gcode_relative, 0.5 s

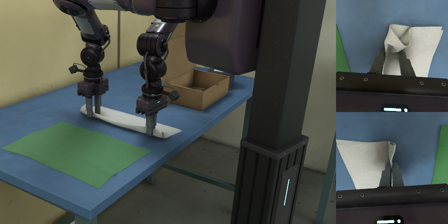R 292 75 18, 0 0 -100, -21 98 0, 2. L 540 126 18, 0 0 -100, 21 -98 0, 30. Base. Camera -577 897 560, 65 -67 -37, -70 -71 5

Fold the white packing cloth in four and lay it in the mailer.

T1 G91 G1 X0.3 Y-0.4 Z0.4 A0.0 B0.0 C0.0 S30.3
T2 G91 G1 X0.2 Y0.4 Z0.0
